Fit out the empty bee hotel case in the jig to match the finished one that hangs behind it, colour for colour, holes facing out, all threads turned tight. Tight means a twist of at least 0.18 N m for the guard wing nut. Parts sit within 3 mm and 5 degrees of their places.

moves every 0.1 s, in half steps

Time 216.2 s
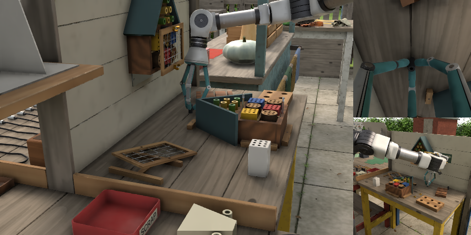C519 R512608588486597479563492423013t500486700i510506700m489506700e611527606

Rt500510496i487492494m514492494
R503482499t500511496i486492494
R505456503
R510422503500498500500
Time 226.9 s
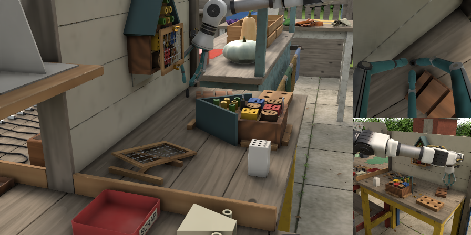C519 R512598636466594508594534503021t500483699i514509700m486508700e624515614

R498524495t500495500
R496536494
R494538495
R494536495
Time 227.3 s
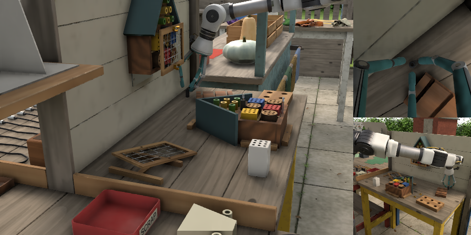C519 R511604636466594507594533503030t500478699i518511700m482510700e623517613

R497530496
R499520497
R501510498
hold
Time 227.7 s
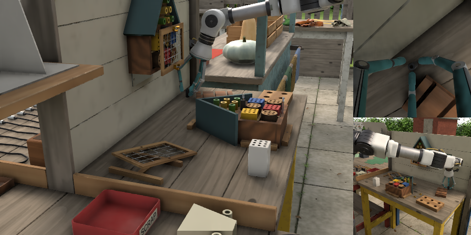C519 R510608636466594507594533503030t500478699i518511700m482510700e621519612

hold
hold
Rt500503500i497498500m503498500
Rt500505500i495497500m505497500
Rt500505500
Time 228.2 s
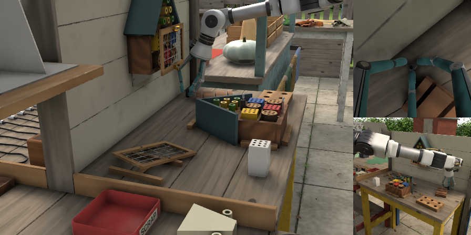C519 R510608636466594508594534503021t500482699i514509700m486508700e621519612

Rt500505500i495497500m505497500
Rt500505500i495497500m505497500
Rt500505500i495497500m505497500
Rt500501500i499499500m502499500
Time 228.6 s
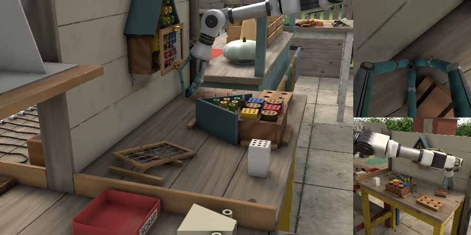C519 R511608636466594508594534503013t500487700i511506700m489506700e621519612

Rt500504498i493496497m507497497
Rt500508497i488493495m512494495
Rt500511496i485492493m515492493
R504492497
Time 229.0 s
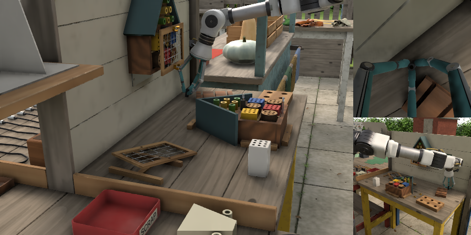C519 R511608636466594508594533503011t500488699i510506699m490505699e621519612

R507472495i485492494
R512444493
R520410487500502500500
R528386480
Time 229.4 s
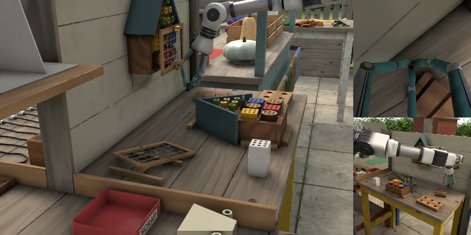C519 R512600635466594508594534502010t500488699i510506699m490505699e623516613

R536372467501504498500
R546370451499506497500
R557382430499508497500
R564398411497510496500
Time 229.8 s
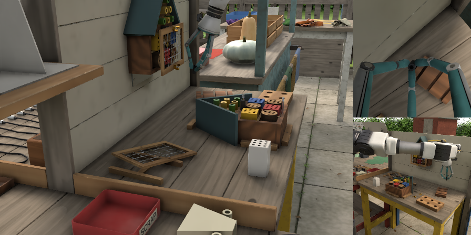C519 R519581628467594509594533499010t500488699i510506699m490505699e631505617

R571422392498510495500
R573444380496512494500
R574468372496514494500
R575484370496516494500
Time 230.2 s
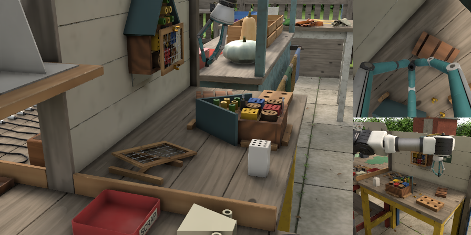C519 R530572610470595510595531492010t500488699i510506699m490505699e639497618

R574492367496516494500t500509497i485493494m515494494
R575496365496514494500
R573498364496514494500
R575498365496514494500
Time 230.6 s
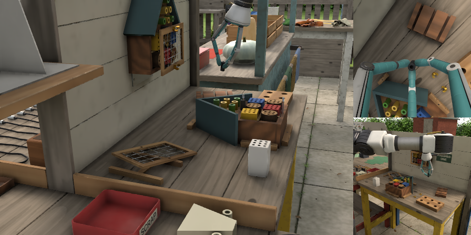C519 R541572589474596511595528484010t500488699i510506699m490505699e641494619

R575498365496516494500
R573498364496516494500
R573498364496516494500
R572498366496516494500
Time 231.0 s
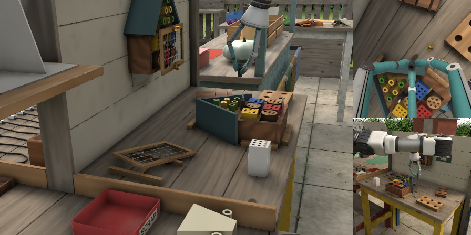C519 R553572568477597512594525476010t500488699i510506699m490506699e637498618

R572498366496516494500e440554486
R572498366498516495500e426558479
R572498366498514495500e413566468
R572500368498514495500
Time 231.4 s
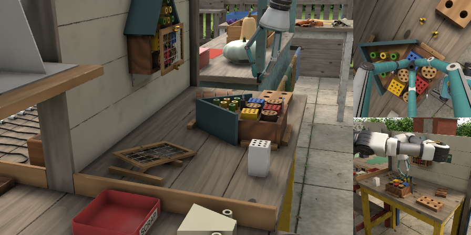C519 R564572548481597512592522468010t500488699i510506699m490506699e625508615

R571504374498514495500
R564508382498514495500e401566443
R551514409498512495500e424540451
R536518435e451522467
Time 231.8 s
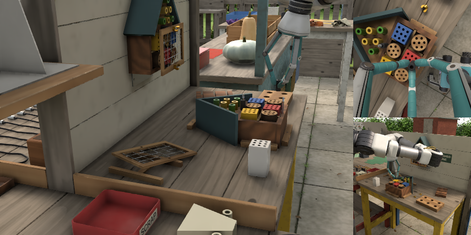C519 R573574530484598512590520461010t500488699i510506699m490506699e608520606

R521516466
hold
R505502494
hold
hold
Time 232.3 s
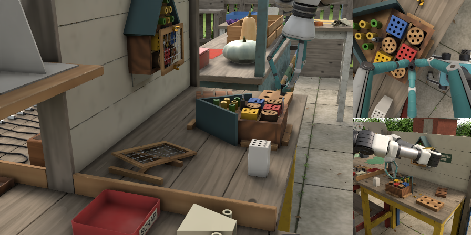C519 R575576528485598512590519460010t500488699i510506699m490506699e604522603

hold
hold
R502500496
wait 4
R503496499
R506496501501500503500
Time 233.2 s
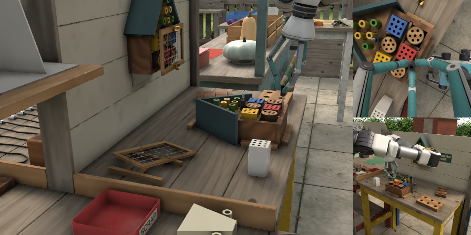C519 R575576528485598512590518460010t500488699i510506699m490506699e604522603

R506498501
R507502499
R505508498
R504512497
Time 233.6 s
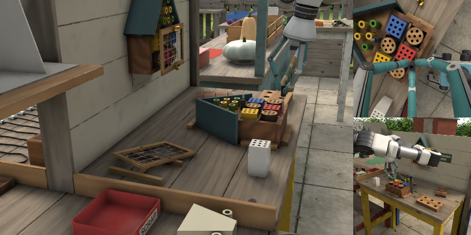C519 R575577528484598512590520460010t500488699i510506699m490506699e605522604

R504514497
R504514497
R504514497
R502514496
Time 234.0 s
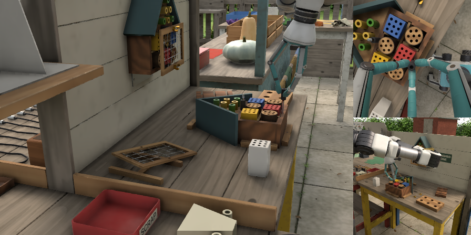C519 R576580528484598512590520460010t500488699i510506699m490506699e606523604

R504514497
R504512497
R504512497
R504512497
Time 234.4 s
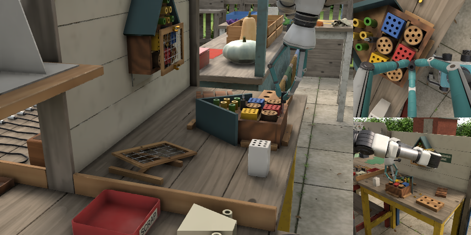C519 R576582528484598512590520460010t500488699i510506699m490506699e606523604

R504514497
R504514497
R504514497
R504514497
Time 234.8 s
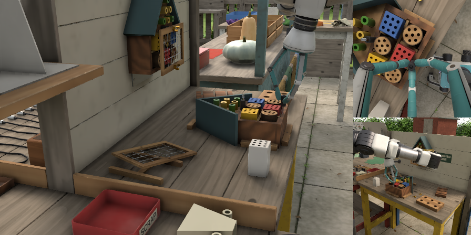C519 R576584528484598512590520460010t500488699i510506699m491505699e607524604

R504514497
R504514497
R504514497
R504514497
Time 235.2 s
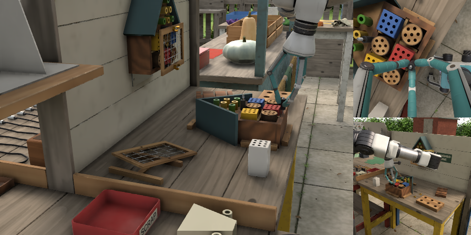C519 R576587528484598512590520460010t500488699i510506699m491505699e607525604

R504514497
R504514497
R504514497
R504514497
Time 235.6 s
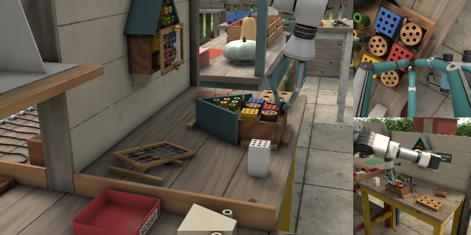C519 R576589528484598512590520460010t500488699i510506699m491505699e608526604

R504510497
R504498497
hold
hold
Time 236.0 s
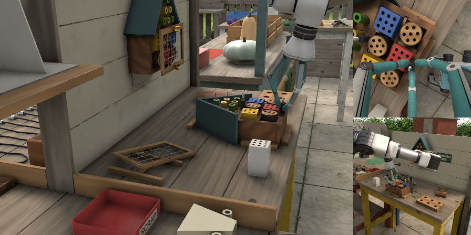C519 R576590528484598512590520460011t500488699i510506699m491505699e608526604

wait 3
Rt500507498i488493495m511495496
Rt500503499i495497498m504498498
Rt500499500i500501500m499500500
Rt500499500i501501500m499501500
